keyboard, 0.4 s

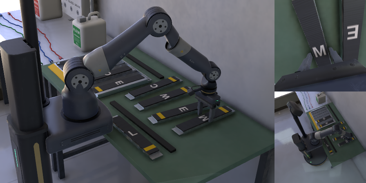R 321 995 1509, 0 100 0, -57 0 82, 59. Base. Camera 1026, 1 50 87, 100 -2 0

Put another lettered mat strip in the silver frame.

> f2 x40
